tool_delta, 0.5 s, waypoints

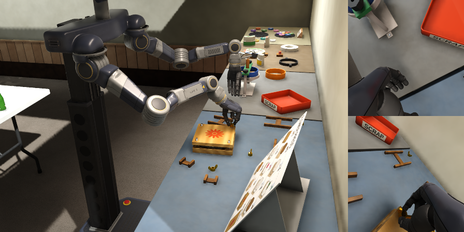R 232 729 1409, 0 100 1, 99 0 12, 4, tips 14 33 124, 16 60 125, 7 45 64, -10 43 57, -21 41 52. L 306 695 1707, -10 73 -67, -15 -68 -72, 60, tips 15 -9 125, 21 -84 125, 4 -84 125, -12 -84 122, -27 -87 109. Base. Camera 1658, -2 44 90, 100 5 0

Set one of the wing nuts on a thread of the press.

R499500502501498610496t503514495i502486495m500500499r499500498l500501499 L500499500500500500499t500500500i500500500m500499500r500500500l500500500 B500500500
